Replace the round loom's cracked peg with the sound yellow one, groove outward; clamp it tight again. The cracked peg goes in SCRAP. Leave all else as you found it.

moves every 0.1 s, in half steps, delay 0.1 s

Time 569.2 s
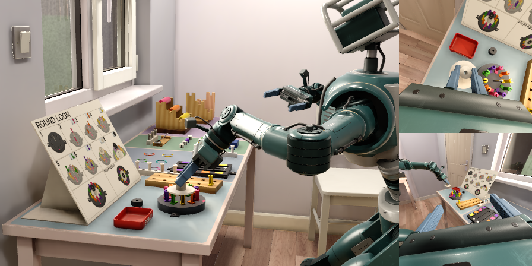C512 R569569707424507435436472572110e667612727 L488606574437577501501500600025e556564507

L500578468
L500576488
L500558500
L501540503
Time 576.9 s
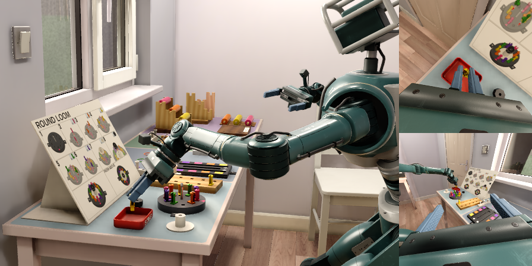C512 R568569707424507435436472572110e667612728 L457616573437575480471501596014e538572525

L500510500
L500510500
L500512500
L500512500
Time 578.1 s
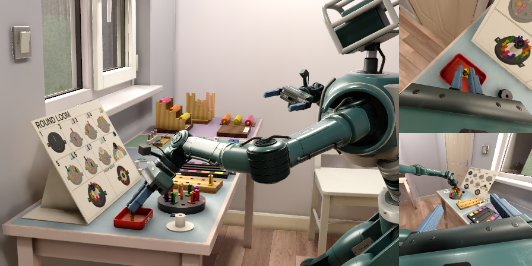C512 R568569707424507435436472572110e667612728 L457623573437575480471501596014e538575525

L500500500
hold
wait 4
L501500498500500500518
hold
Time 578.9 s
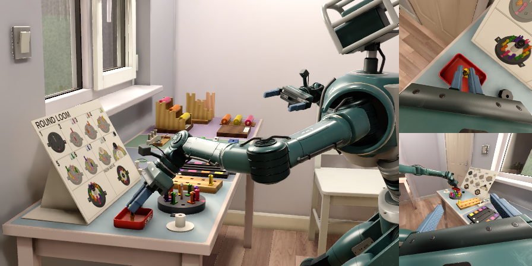C512 R568569707424507435436472572110e667612728 L457623573437575480471501596014e538575525

hold
hold
hold
hold
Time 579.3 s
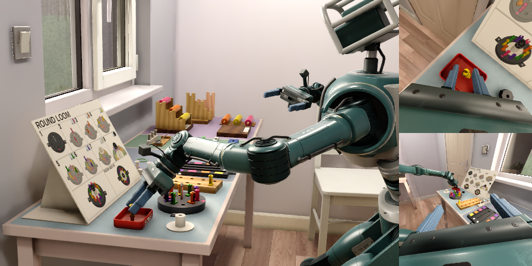C512 R568569707424507435436472572110e667612728 L457623573437575480471501596032e539575525

hold
hold
L501500503
hold
hold
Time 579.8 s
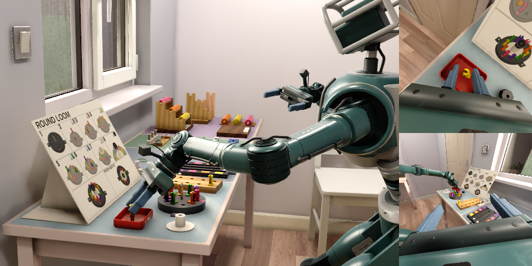C512 R568569707424507435436472572110e667612728 L457623573437575480471501596032e539575525

hold
L500486500
L500470500
L504448505
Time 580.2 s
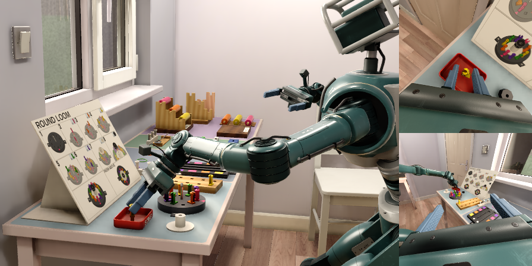C512 R568569707424507435436472572110e667612728 L457622574437575480471501596032e538574525

L511436513
L526430535499506502500
L540434555499512502500
L551446568499514502500
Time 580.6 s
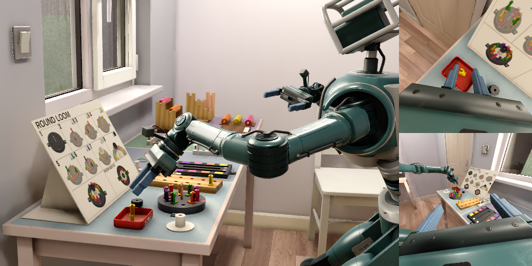C512 R568569707424507435436472572110e667612728 L460609577436575481473501596032e538571525

L558458577499514502500
L559472582501514503500
L563480584502516501500e477494535
L563490584500516500500e475494539
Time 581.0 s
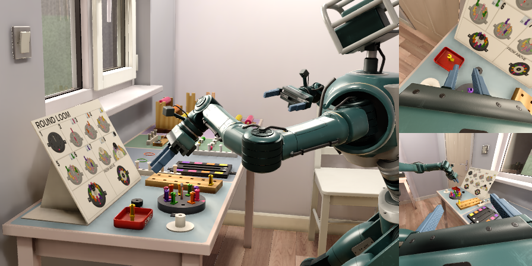C512 R568569707424507435436472572110e667612728 L472599593433573488483501599032e534569529

L564494585500516500500
L565500588500516500500
L563504584500514500500
L564512585501516498500
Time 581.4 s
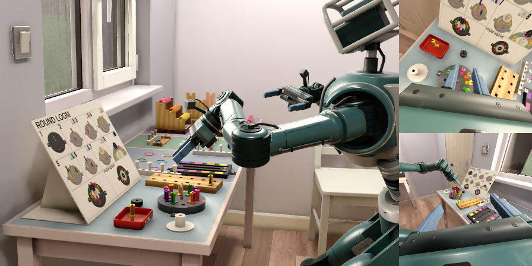C512 R568569707424507435436473572110e667612727 L486598611432573496495500600032e529569539

L564518585501516498500e476492567
L561526583501514498500e477484565
L558528577499514497500e481480570
L550530565499512497500e486490561
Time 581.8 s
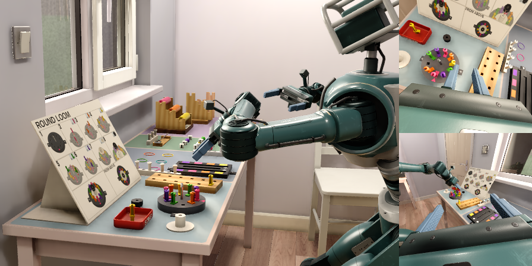C512 R568569707424507435436472572110e667612728 L500601629432573504506500600032e524569553

L541526553501510498500e491494548
L528520536501508498500e495488534
L517512523e496486523
L507508511
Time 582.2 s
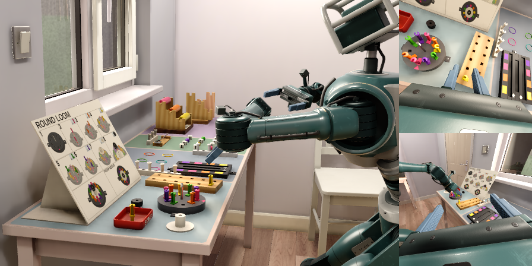C512 R568569707424507435436472572110e666612728 L509607641433574509514500599032e522567564

L504502505
hold
hold
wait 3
L500512500500500500496
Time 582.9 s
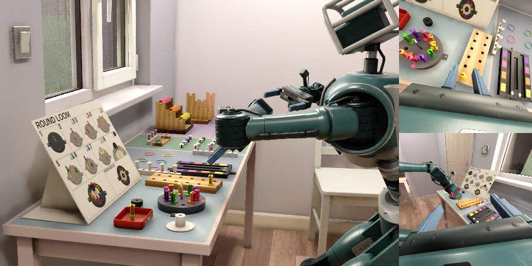C512 R568569707424507435436472572110e666612728 L510607642434574509514500599032e521566566

L498526499
L498538499498500499500
L498540499
L500540500
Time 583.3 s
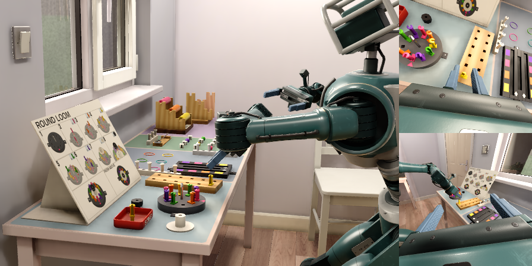C512 R568569707424507435436472572110e666612728 L509612642434575509514501599028e522568565

L499536502
L500530500
L500524500
L500512500
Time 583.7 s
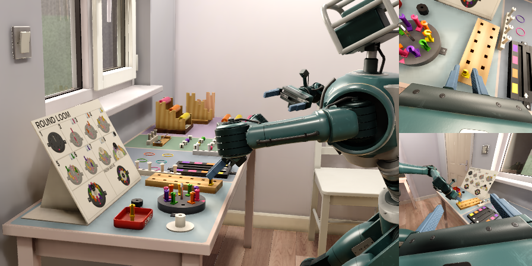C512 R568569707424507435436472572110e666612728 L510620642434575509514501599028e522573566

hold
hold
L500500500500500500481
hold
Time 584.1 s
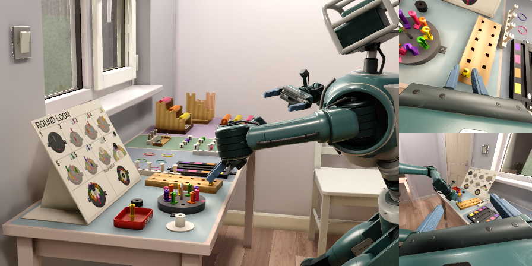C512 R568569707424507435436472572110e666612728 L510621642434575509514501599028e522573566

hold
hold
hold
hold
L500486500
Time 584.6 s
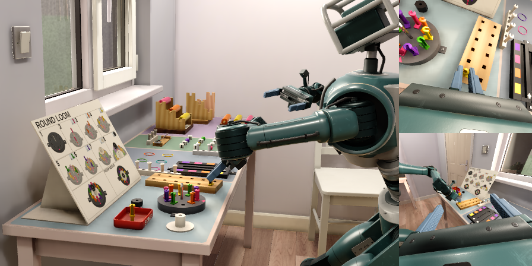C512 R568569707424507435436472572110e666612728 L509621642434575509514501599014e522573566

L500468500
L500444500
L499428495e496460495
L491422476500494500500e497450482
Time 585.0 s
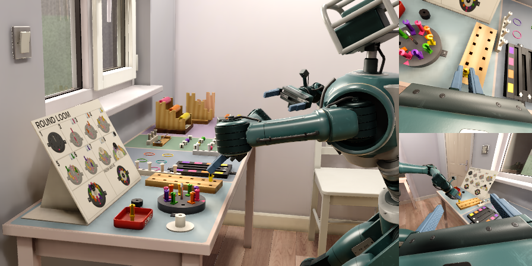C512 R568569707424507435436472572110e666612728 L509613642434575509514501599014e522571566

L479432451500488500500e502460464
L469456425500480500500e509480440
L459476403500474500500e516490424
L455490394500472500500e522494421
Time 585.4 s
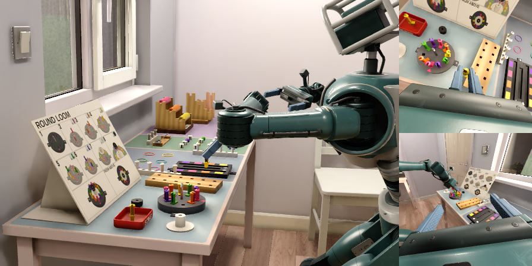C512 R568569707424507435436472572110e666612728 L504601630434575502503501600014e522563558

L457496395500472500500e526494423
L457494397500472500500
L459498398500472500500
L463514412499476502500
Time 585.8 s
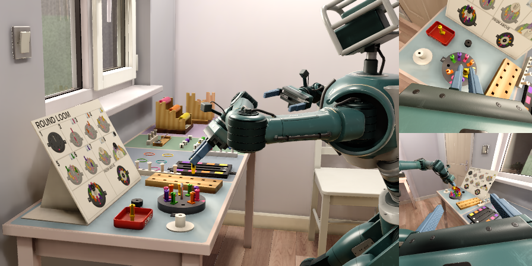C512 R568569707424507435436472572110e666613728 L495599607435575488483500598014e528562540

L470540428497482501500
L483558461498490499500
L495566485500496500500
L500552500
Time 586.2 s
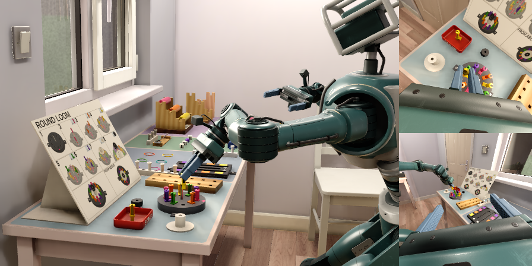C512 R568569707424507435436472572110e666613728 L490609595437575480472501596014e533565531

L501534503
L499516502
L500506500
hold
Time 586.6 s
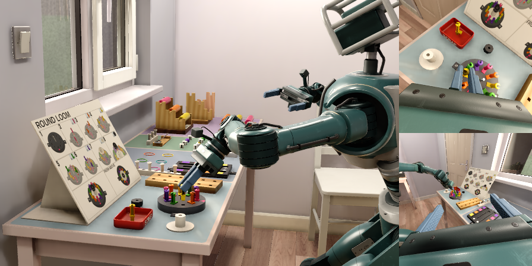C512 R568569707424507435436472572110e666613728 L490615595436574481472501596014e533568531

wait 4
L500502500
L500506500
L500510500500498500500e498496503
L500512500
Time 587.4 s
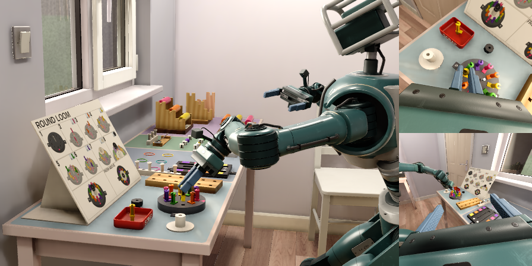C512 R568569707424507435436472572110e666613728 L490616595436574480472501596014e533568531

L500510500
L500512500
L500512500
L500512500
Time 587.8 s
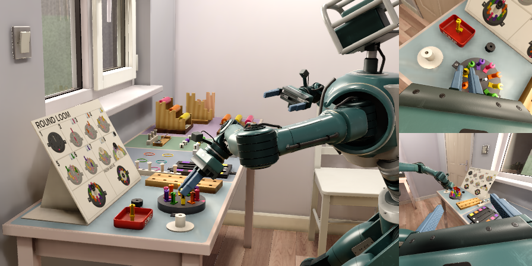C512 R568569707424507435436473572110e667612728 L490618595436574480471501596014e533568531

L500512500
L500510500
L500510500
L500510500
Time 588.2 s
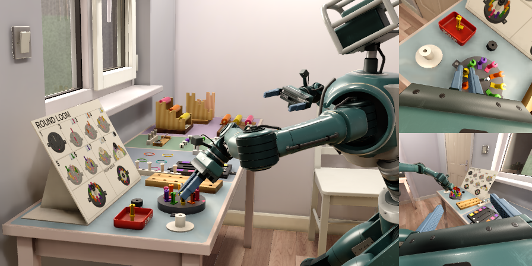C512 R568569707424507435436472572110e667612728 L490620595436574480471501596014e533570532

L500508500
hold
L500506500500500500500
L500500500
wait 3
